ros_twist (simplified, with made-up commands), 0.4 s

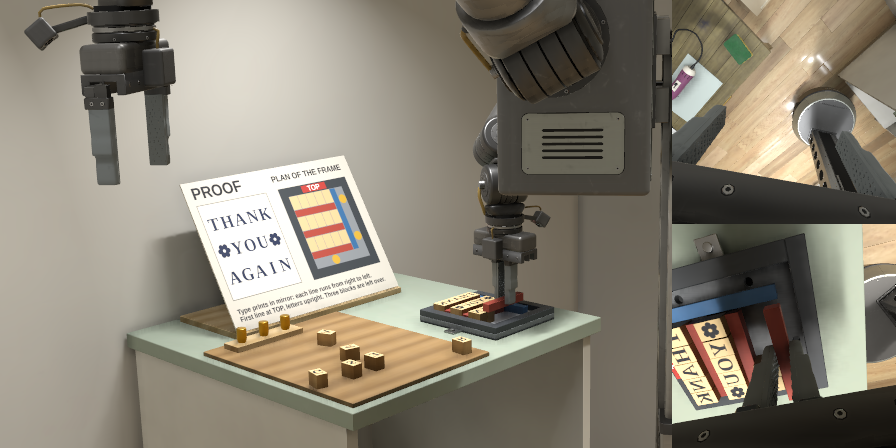R 203 -480 59, 1 0 -100, -85 53 -1, 13. L 461 469 456, 0 0 -100, 0 -100 0, 110. Camera -31 1496 621, 26 -94 -21, -97 -26 -4

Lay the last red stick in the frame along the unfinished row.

right_twist: {linear: {x: 0.001, y: 0.002, z: 0.000}, angular: {x: 0.00, y: 0.00, z: 0.00}}
right_gripper: {position: 0.000}
left_twist: {linear: {x: 0.000, y: 0.000, z: 0.000}, angular: {x: 0.00, y: 0.00, z: 0.00}}
left_gripper: {position: 0.110}
